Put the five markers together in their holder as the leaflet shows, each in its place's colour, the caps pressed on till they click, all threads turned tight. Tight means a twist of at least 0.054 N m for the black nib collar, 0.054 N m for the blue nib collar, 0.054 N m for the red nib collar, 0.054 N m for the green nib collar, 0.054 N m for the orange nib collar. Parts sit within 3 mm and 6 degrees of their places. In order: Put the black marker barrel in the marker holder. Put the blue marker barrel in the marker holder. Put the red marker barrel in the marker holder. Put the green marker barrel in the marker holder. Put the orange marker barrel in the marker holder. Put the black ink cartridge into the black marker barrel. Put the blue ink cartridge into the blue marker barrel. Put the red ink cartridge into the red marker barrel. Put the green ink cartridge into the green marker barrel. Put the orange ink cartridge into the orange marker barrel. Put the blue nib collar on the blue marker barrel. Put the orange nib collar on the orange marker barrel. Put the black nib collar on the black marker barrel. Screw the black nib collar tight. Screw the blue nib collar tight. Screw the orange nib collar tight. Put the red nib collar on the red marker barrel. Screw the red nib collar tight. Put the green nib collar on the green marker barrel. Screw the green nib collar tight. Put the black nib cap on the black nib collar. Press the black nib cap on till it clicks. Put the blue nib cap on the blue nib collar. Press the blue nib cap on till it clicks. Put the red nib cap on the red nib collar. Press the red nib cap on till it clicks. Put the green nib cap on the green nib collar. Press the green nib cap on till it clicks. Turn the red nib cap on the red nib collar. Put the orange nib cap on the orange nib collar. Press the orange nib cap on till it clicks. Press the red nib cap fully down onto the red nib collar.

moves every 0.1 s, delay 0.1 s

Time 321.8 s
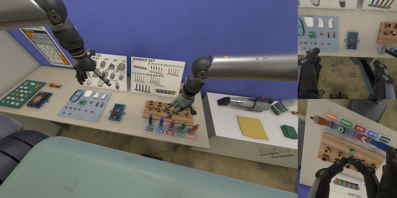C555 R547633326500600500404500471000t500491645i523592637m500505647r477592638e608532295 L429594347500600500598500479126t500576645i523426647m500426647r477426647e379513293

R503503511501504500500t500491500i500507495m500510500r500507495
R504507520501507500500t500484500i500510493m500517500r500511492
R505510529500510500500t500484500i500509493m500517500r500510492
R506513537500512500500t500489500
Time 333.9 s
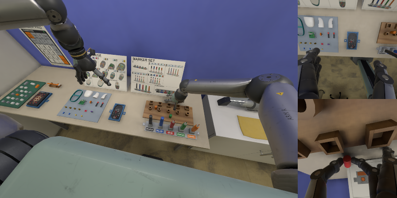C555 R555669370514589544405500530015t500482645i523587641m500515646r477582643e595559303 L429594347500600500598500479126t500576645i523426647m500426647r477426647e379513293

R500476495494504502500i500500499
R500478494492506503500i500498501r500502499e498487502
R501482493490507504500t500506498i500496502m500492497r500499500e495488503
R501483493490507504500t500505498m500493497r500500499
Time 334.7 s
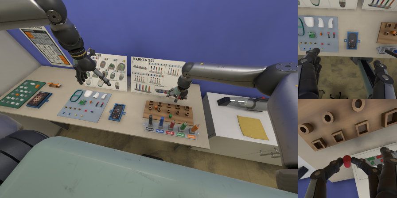C555 R555653365511597521410500545016t500482645i523584642m500515646r477583642e595550303 L429594347500600500598500479126t500576645i523426647m500426647r477426647e379513293

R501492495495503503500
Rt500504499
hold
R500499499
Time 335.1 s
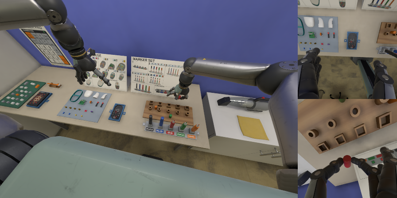C555 R555651364508599514413500549016t500482645i523584642m500516647r477584642e595549303 L429594347500600500598500479126t500576645i523426647m500426647r477426647e379513293

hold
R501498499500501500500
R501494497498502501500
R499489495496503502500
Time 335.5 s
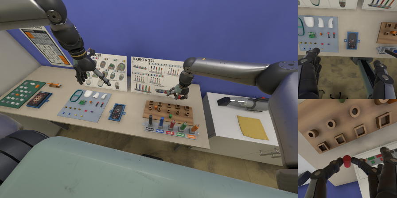C555 R555650364508599514413500549016t500482645i523584642m500515647r477584642e595549304 L429594347500600500598500479126t500576645i523426647m500426647r477426647e379513293

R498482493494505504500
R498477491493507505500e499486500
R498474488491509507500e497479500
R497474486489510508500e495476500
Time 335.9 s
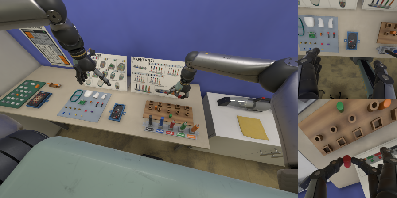C555 R554644361504600505417500556016t500482645i523584642m500515647r477584642e595545303 L429594347500600500598500479126t500576645i523426647m500426647r477426647e379513293

R496475485489511509500t500506498m500492497e498478498
R496477484489511510500t500507497i500497501m500490496r500498501e503484496
R496481482489511510500t500508497i500496502m500488495r500496502e508494495
R497484482490511511500t500509497i500496502m500487495r500496502e509497495
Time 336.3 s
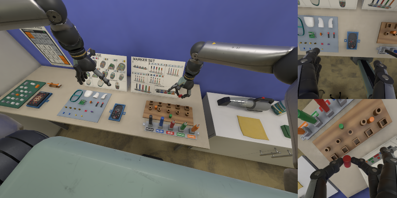C555 R552632354489599488428500569015t500482645i523582643m500515646r477583643e598535301 L429594347500600500598500479126t500576645i523426647m500426647r477426647e379513293

R496486481490511511500t500505498i500497502m500492497r500496502e514496492
R496487480491511511500t500506498m500490497
R495490479491511512500t500505498i500499500m500492497r500499500
R495492479491511513500i500501499m500493497r500502499
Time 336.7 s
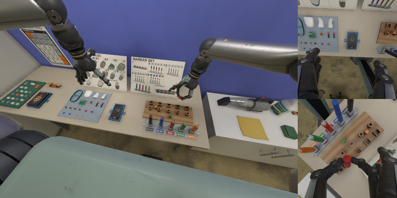C555 R550627347473594479438500579015t500482645i523579645m500515646r477579645e603535298 L429594347500600500598500479126t500576645i523426647m500426647r477426647e379513293

R495494479492511513500t500506498m500491497r500502499
R496495478493511512500t500505498i500502499m500492497
R496496478494511513500i500502499r500502499
R495496478494511513500t500504499i500502499m500493498
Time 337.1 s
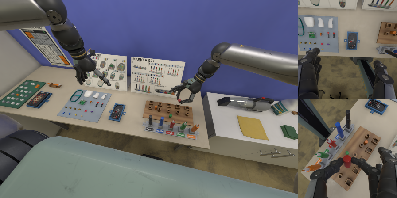C555 R547624338453584474453500588015t500482645i523580644m500515646r477580644e615541291 L429594347500600500598500479126t500576645i523426647m500426647r477426647e379513293

R495497476494511513500i500502499r500502499
R494497477495511514500
R494499476496511514500t500506498m500491497
R494500475496510514500i500499501m500490496r500499501
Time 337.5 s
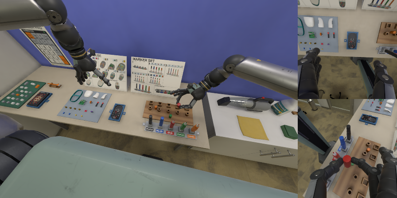C555 R544623329433571477468500595016t500482645i523582643m500515646r477582643e627551279 L429594347500600500598500479126t500576645i523426647m500426647r477426647e379513293

R493503473497510514500t500508497i500498501m500488495r500497501
R493507471498511514500t500509497i500497502m500487495
R493514471498509512500t500510496i500497501m500486494r500497501
R494518476499507509500m500485494
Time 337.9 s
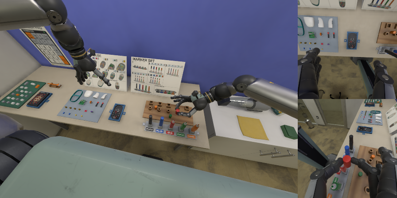C555 R540624317416553487485500599015t500482645i523580644m500515646r477579644e638564258 L429594347500600500598500479126t500576645i523426647m500426647r477426647e379513293

R496515487t500509497i500498501m500488495
R498512495500501502500t500505498m500492497
Rt500504499i500502499m500494498r500502499
R500502499i500504498r500503499
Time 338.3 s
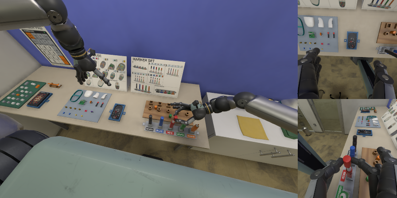C555 R539630312412547491489500599015t500483644i523578645m500515646r477578645e639567255 L429594348500600500598500479126t500576645i523426647m500426647r477426647e379513294

Ri500505498r500504498
Ri500504498r500504498
hold
R500501500
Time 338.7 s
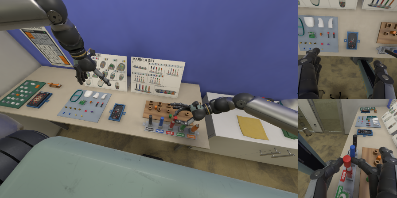C555 R539631312412547491489500599016t500482645i523583643m500515646r477582643e639567255 L429594347500600500598500479126t500576645i523426647m500426647r477426647e379513294

R499502501
R499504501
R500504500
R500504498
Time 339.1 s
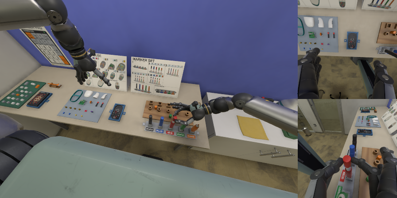C555 R539632313412547490489500599016t500482645i523583642m500515646r477583642e638568256 L429594347500600500598500479126t500576645i523426647m500426647r477426647e379513294

R500504498
R500505499
R500505499
R500505499
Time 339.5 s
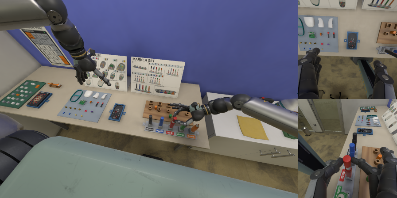C555 R539634313412547490489500599016t500482645i523583642m500515646r477583642e638569256 L429594347500600500598500479126t500576645i523426647m500426647r477426647e379513294

R500504499
R500504499
R500504499
R500504499
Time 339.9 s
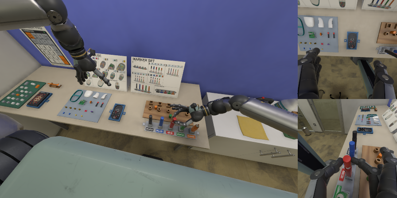C555 R539636313412547491489500599016t500482645i523583642m500515646r477583642e638570256 L429594347500600500598500479126t500576645i523426647m500426647r477426647e379513294

R500505499
R500505499
R500504499
R500504498
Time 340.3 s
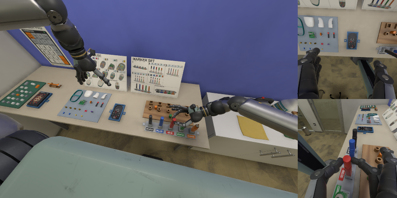C555 R539638313412547490489500599016t500482645i523583642m500515646r477583642e637571257 L429594347500600500598500479126t500576645i523426647m500426647r477426647e379513294

R500504498
hold
R500499499t500506498m500492498
Ri500498501m500491497r500498501
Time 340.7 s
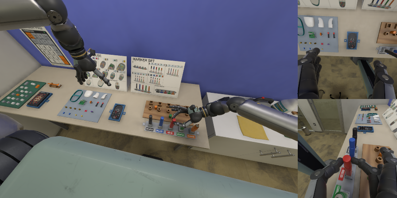C555 R539640313412547491489500599016t500482645i523583642m500515646r477583642e637571257 L429594347500600500598500479126t500576645i523426647m500426647r477426647e379513294

Ri500496502r500496502
Ri500496502
Ri500496502r500496502
hold
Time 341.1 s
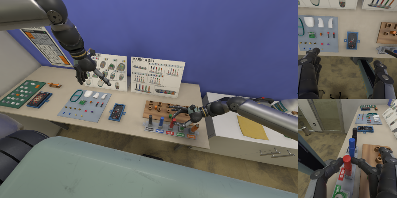C555 R539639313412547491489500599015t500482645i523580644m500515646r477580644e637571257 L429594347500600500598500479126t500576645i523426647m500426647r477426647e379513294

Rt500507497m500490496
Rt500505498m500493498
R501500499t500501500i500501500m500498500r500501500
Rt500499500m500501500
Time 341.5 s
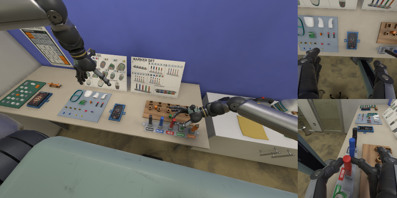C555 R539639313412547491489500599016t500482645i523579645m500516647r477579645e637571257 L429594347500600500598500479126t500576645i523426647m500426647r477426647e379513294

Rt500499500
Rt500499500m500501500
Rt500498500m500501500
Rt500496500m500504500
Rt500496500
Ri500509495m500504500r500509495
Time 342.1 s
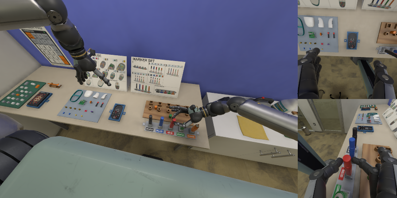C555 R539640313412547491489500599021t500479645i523579645m500518647r477580645e637571257 L429594347500600500598500479126t500576645i523426647m500426647r477426647e379513294

Ri500516490r500514492
R500497499i500517489r500514492
R500492499i500513491r500513491
R500487499500500499500i500509493r500509493
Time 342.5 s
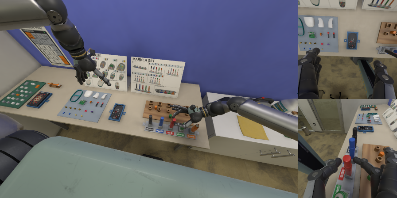C555 R539639313412547491489500599027t500477645i523593637m500522647r477592638e637571257 L429594347500600500598500479126t500576645i523426647m500426647r477426647e379513294

R499484499500499497500
R499483499501496495500i500503497r500504496
R498487500501493491500
R498492500502492487500r500503497
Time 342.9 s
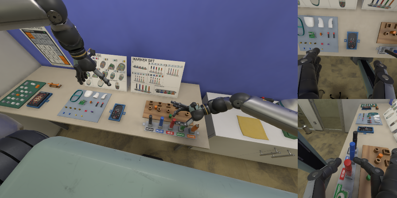C555 R539633313415551489487500599028t500477645i523601630m500522647r477600631e638568257 L429594347500600500598500479126t500576645i523426647m500426647r477426647e379513294

R498495500503491486500r500502498
R498496499503490485500t500502500m500497500r500504497
R498496499504490485500t500505500m500495500
R497496499505490485500m500495500
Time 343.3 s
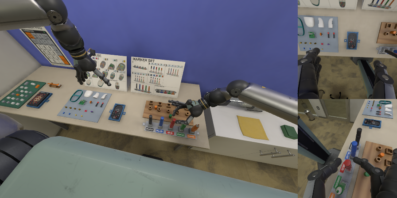C555 R538631313428567481474500597027t500477645i523602629m500521647r477599632e634562266 L429594347500600500598500479126t500576645i523426647m500426647r477426647e379513293

R497497499505490485500t500505500m500495500
R498497499505489485500t500505500m500495500e482481529
R498498499506490486500t500505500m500495500
R498498499507490486500t500505500m500495500
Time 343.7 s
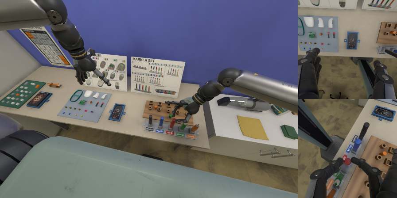C555 R538630313448583477460500591015t500482645i523602629m500515647r477602629e628555277 L429594347500600500598500479126t500576645i523426647m500426647r477426647e379513293

R498498498507490486500t500505500m500495500
R498498498507490487500t500505500m500495500e480476522
R498498498508490487500t500505500m500494500
R498498499509490487500t500505500m500494500e477476519
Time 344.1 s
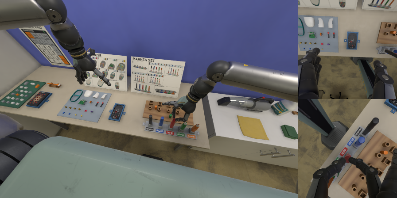C555 R537631312469593480446500584004t500488645i523602629m500510647r477603629e620547286 L429594347500600500598500479126t500576645i523426647m500426647r477426647e379513293

R498499498509490488500t500505500e476475517
R498498499509491489500t500503499i500500501m500495498r500499501e475472515
R498498498509492490500t500506498i500496504m500490496r500496503e475473513
R499499498508493491500t500504498i500494505m500493497r500495504e478475510
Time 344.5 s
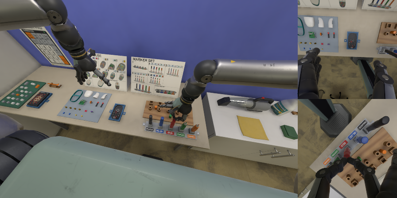C555 R537631312489599490435500576000t500491645i523603629m500506648r477603629e610536293 L429594347500600500598500479126t500576645i523426647m500426647r477426647e379513293

R500499498506494494500i500495504r500494504
R500499498504496496500i500497502r500494505
R501500498502498498500i500496503r500495504
Ri500495504r500495503
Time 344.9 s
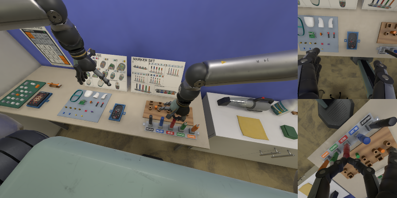C555 R537630312499600499428500570000t500492645i523597634m500505647r477596634e603529297 L429594347500600500598500479126t500576645i523426647m500426647r477426647e380513293

Ri500495503r500497502
Rt500503498i500497502
R500500499m500495497
R500504499r500499501
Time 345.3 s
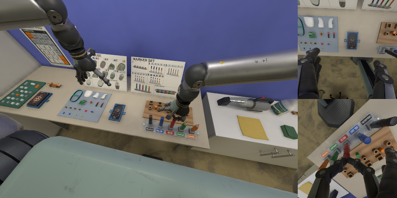C555 R537630312500600500428500570000t500491645i523591638m500505647r477592638e603529297 L429594347500600500598500479126t500576645i523426647m500426647r477426647e379513293

R500507499i500499500
R501505499t500503499m500495498
R501501499501500500500
hold
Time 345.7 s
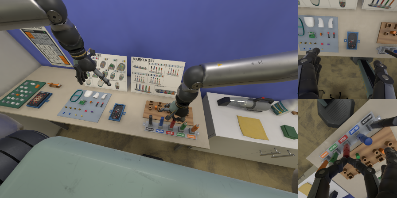C555 R537633312500600500428500569000t500491645i523590638m500505647r477591638e602530298 L429594347500600500598500479126t500576645i523426647m500426647r477426647e379513293

Rm500495498
Rt500502499
hold
R501500499
R501502499
R501505498m500496498
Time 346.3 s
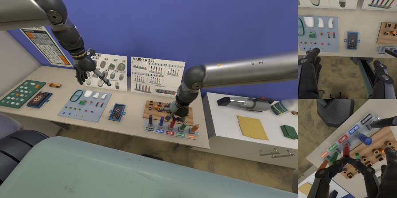C555 R537633312500600500428500569000t500491645i523590638m500505647r477591638e602530298 L429594347500600500598500479126t500576645i523426647m500426647r477426647e379513293

R501505498
R501505499t500503498i500501500m500494497
R501508499t500509496m500485493
R501510498t500515493i500497502m500477487r500498501
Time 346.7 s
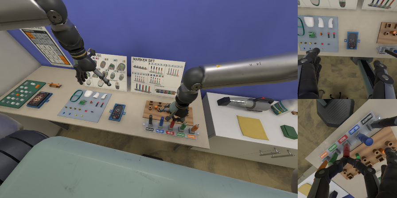C555 R537634312500600500428500569000t500491644i523591638m500506646r477591638e602531298 L429594347500600500598500479126t500576645i523426647m500426647r477426647e379513294

R502511498t500515493i500493504m500476487r500496503
R502500499i500493504r500494503
Ri500493504r500495503
Rt500515493i500494503
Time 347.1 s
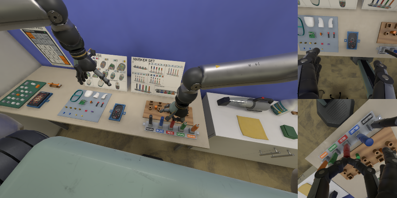C555 R537634313500600500428500569000t500493643i523585641m500504646r477586641e602532298 L429594348500600500598500479126t500576645i523426647m500426647r477426647e380513294

R501500498i500494503r500495502
Rr500496502
Rt500515493r500496502
Ri500498501r500496501
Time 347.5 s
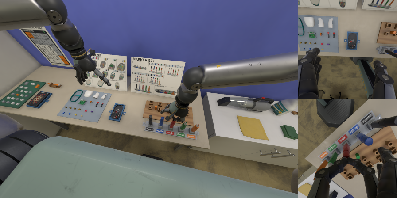C555 R537634312500600500428500569000t500493644i523580644m500504646r477581644e602532298 L429594347500600500598500479126t500576645i523426647m500426647r477426647e379513293

R501498498r500497501
R501496498m500476487
R501496498t500515493
R501497498
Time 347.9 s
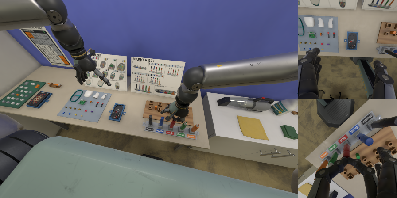C555 R537633312500600500428500570000t500493644i523578645m500505646r477578645e603531298 L429594347500600500598500479126t500576645i523426647m500426647r477426647e379513293

hold
hold
hold
R500501499
R500503499t500510495i500495502m500482491r500495502
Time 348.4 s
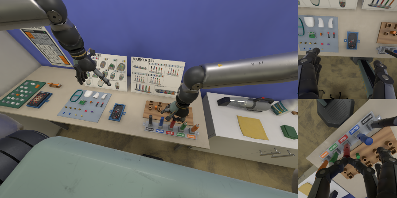C555 R537633312500600500428500570000t500493644i523578645m500505647r477578645e603531297 L429594347500600500598500479126t500576645i523426647m500426647r477426647e379513293

R501505499t500503498i500493503m500492496r500493503
R501505499t500501499i500501500m500496498r500501500
R501507498t500503498i500509496m500494497r500509496
R501509498t500509496i500512494m500485493r500512494
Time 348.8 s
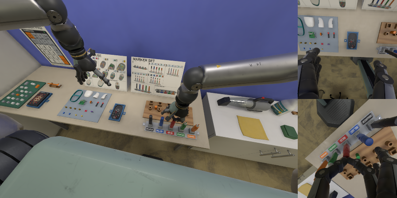C555 R537634312500600500428500569000t500492644i523575646m500505646r477575646e603532298 L429594347500600500598500479126t500576645i523426647m500426647r477426647e380513294

R502511499499500499500t500515493i500507497m500477487r500507497
R502513499i500500499r500501500
R501500500500500500500i500496502r500496502
R502500499t500515494i500496502m500477488r500496502
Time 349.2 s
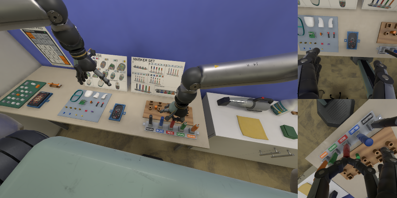C555 R536634313501600500428500569000t500493643i523584642m500504645r477584642e602532299 L429594348500600501598500479126t500576645i523426647m500426647r477426647e380513294

R502501499i500497502r500497501
Ri500497501r500497501
Rm500476487
hold
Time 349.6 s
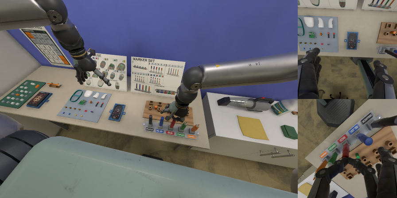C555 R536634312500600500428500569000t500494644i523578645m500505646r477579645e602532298 L429594347500600500598500479126t500576645i523426647m500426647r477426647e379513293

hold
R502499497499500500500
R503496497
hold
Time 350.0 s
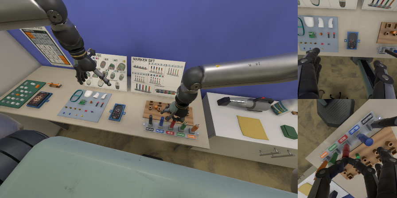C555 R537634312500600500428500569000t500494644i523578645m500505646r477578645e602532298 L429594347500600500598500479126t500576645i523426647m500426647r477426647e380513293

hold
hold
hold
hold
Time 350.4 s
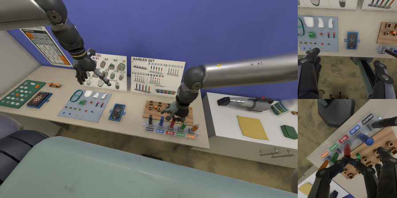C555 R537633312500600499428501569000t500494644i523578645m500505646r477578645e603531298 L429594347500600500598500479126t500576645i523426647m500426647r477426647e379513293

R500501499501501501500
R500502500t500508496i500494502m500484492r500493503
R500504500t500501499i500494503m500494498
R500505499t500500499i500502500m500495498r500502499
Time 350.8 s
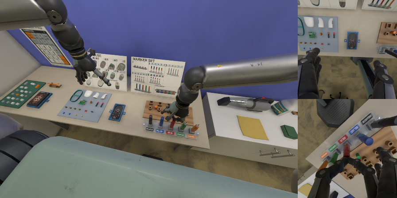C555 R537634312500600500429500570000t500493644i523575646m500505646r477575646e603532298 L429594347500600500598500479126t500576645i523426647m500426647r477426647e379513293

R501506498t500504498i500511496m500492496r500511495
R501508498t500510496i500511495m500483492r500512494
R502510499t500515493i500505497m500477487r500505498
R502513499i500499500r500499501
